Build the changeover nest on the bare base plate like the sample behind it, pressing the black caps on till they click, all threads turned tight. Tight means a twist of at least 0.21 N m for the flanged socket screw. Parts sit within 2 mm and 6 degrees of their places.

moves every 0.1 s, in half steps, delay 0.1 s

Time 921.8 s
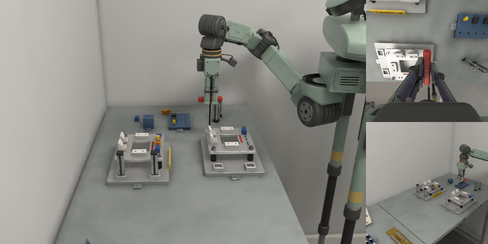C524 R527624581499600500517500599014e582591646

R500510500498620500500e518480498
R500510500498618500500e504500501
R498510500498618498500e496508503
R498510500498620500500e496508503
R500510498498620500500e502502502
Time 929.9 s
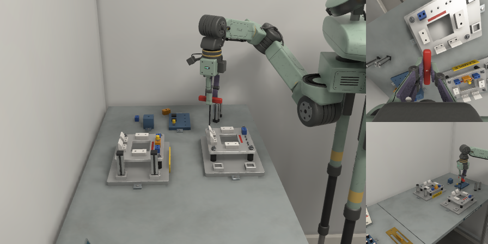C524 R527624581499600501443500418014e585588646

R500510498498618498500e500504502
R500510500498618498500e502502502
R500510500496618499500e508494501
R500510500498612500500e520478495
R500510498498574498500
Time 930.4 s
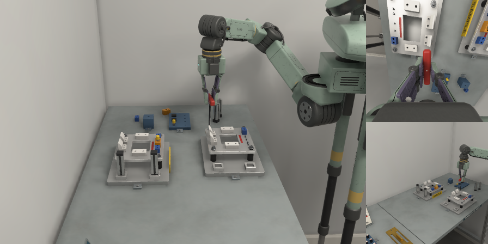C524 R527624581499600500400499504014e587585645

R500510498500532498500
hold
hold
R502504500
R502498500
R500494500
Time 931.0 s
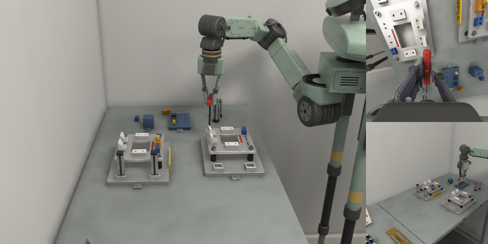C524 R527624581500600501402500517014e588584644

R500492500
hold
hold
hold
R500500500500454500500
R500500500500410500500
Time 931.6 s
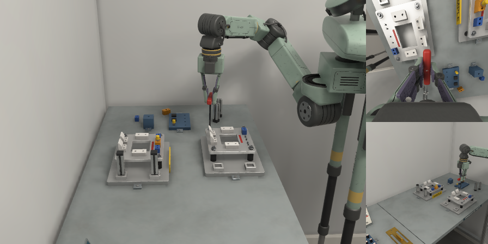C524 R527623581500600501401500515014e587585645

R498500500500388500500
R500500500500386500500e453562510
R500500500500386500500e471540506
R500502500500384500500e490514501
R500500500502386500500e498500500
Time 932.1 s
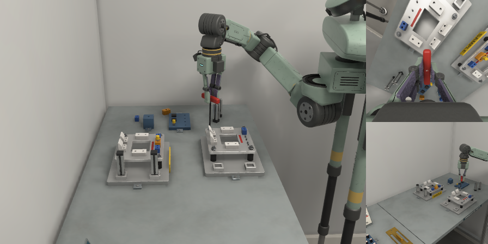C524 R527623581500600500433500425014e579596647

R500500500502386500500e498500500
R500500500500386500500e502498500
R500500500500384500500e504496499
R500500500500384500500e496506501
R500500500500386500500e496506501
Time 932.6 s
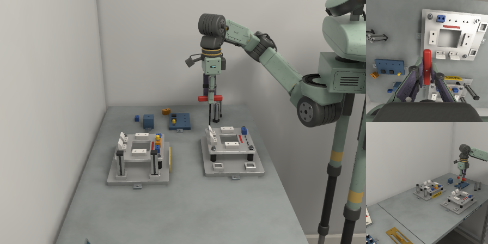C524 R527623581499600500528500404014e578596647

R500500500500384500500e498504500
R500498500500384500500e500500500
R500500500502382500500e498502500
R500502500502386500500e502496500
R500500500500384500500e504494499
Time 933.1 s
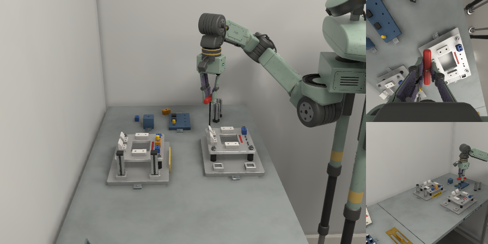C524 R527623581499600500597501474014e578597647

R500498500500384500500e502498500
R500500500500386500500e498504500
R500500500502384500500e500498498
R500500500502384500500e504494499
R500500500500390500500e498502500
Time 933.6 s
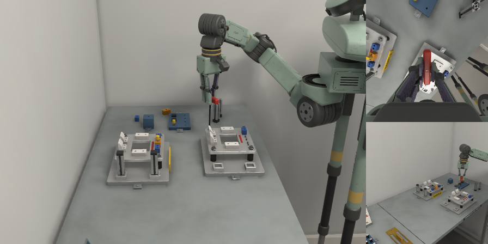C524 R527623581499600500572500569014e578596647

R500500500500430500500
R500500500500470500500
hold
hold
R502502498
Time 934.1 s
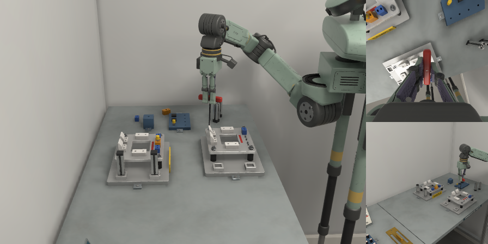C524 R527623581499600500538500593014e577597647

R504504497
hold
R502502500
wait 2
R500502500
R500506500
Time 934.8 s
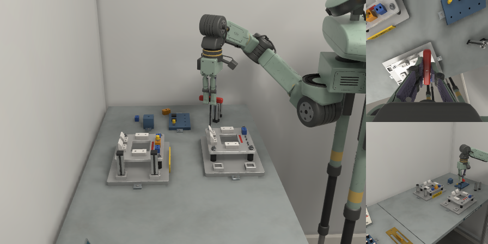C524 R528624580499600500538500593014e578598647

R500508500
R500510502
hold
hold
hold
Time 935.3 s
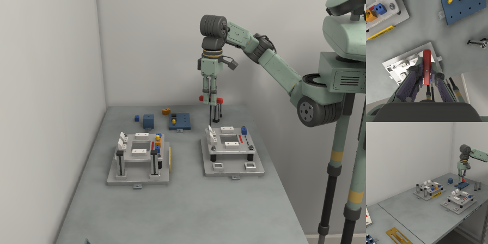C524 R528624580499600500538501593014e578598648

R500508500
R498504500
R498504502
hold
hold
R500506502
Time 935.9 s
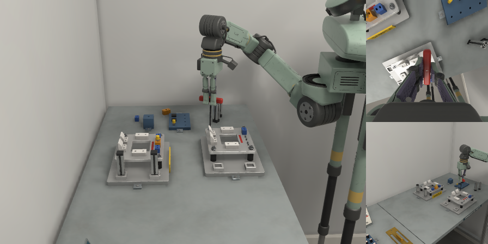C524 R528624580499600499538501593014e578598648

R500508502
R500510502
hold
hold
R498504502
R498500502
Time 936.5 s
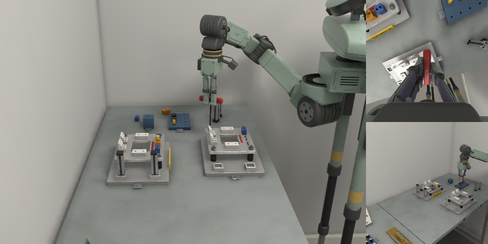C524 R528624580499600499538501593014e578598648

R500498502
hold
R500498500
hold
hold
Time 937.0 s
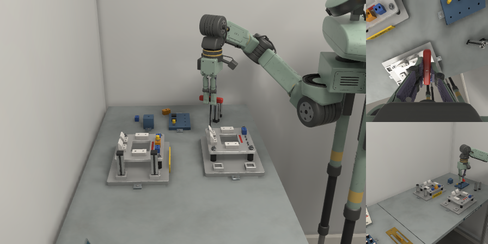C524 R528624581499600500538500593014e578598648

hold
R500500498
hold
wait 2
R502502500
R502504500
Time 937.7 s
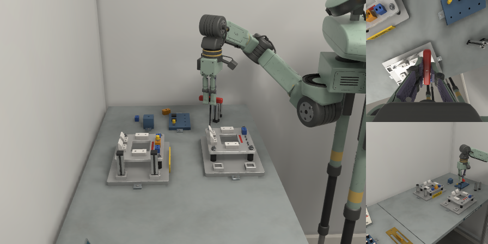C524 R528624580499600500538500593014e577598647

R500506500
R500510500
hold
hold
hold
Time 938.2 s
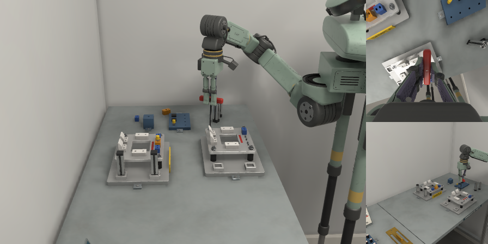C524 R528624580499600500538500592014e578598648

R498504500
R498496500
hold
hold
R500502500
R500506500
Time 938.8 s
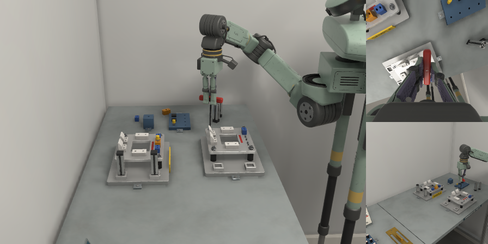C524 R528624580499600500538500593014e577598647

R500510500
R500508502
R500506500
hold
hold
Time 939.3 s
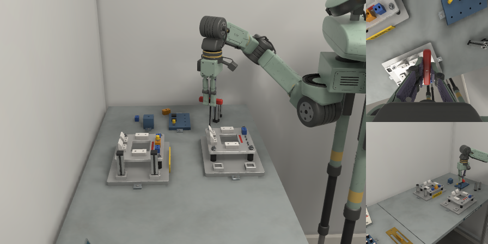C524 R528625580499600500538500593014e577599648

R500504500500544498500e520474497
R500504500500588498500
R500504500500612498500
R500504500500612500500e525464493
R500504500500616500500e518476496
